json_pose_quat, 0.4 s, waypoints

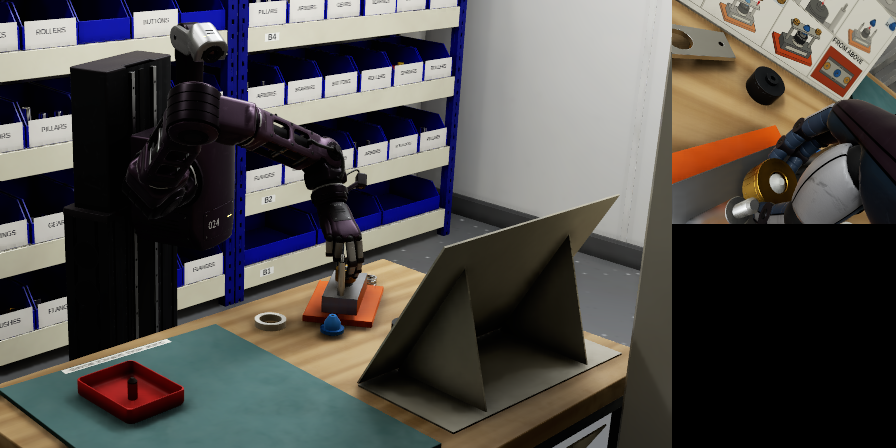R 475 -179 73, 1 1 -100, 73 -68 0, 29, tips 12 18 104, 20 59 105, 5 59 105, -8 34 49, -18 33 44. Base. Camera 1176 -1876 759, -37 87 -31, 91 40 4
{"arm": {"position": [0.475, -0.179, 0.073], "rotation": [0.002, -0.917, -0.399, -0.004], "gripper": 0.029, "thumb": [0.012, 0.018, 0.104], "index": [0.020, 0.059, 0.105], "middle": [0.005, 0.059, 0.105], "ring": [-0.008, 0.034, 0.049], "little": [-0.018, 0.033, 0.044]}, "base": [0.000, 0.000, 0.000]}

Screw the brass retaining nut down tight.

{"arm": {"position": [0.475, -0.180, 0.073], "rotation": [-0.003, -0.914, -0.405, -0.001], "gripper": 0.014, "thumb": [0.013, 0.023, 0.103], "index": [0.019, 0.054, 0.104], "middle": [0.005, 0.056, 0.104], "ring": [-0.008, 0.035, 0.048], "little": [-0.018, 0.034, 0.043]}}
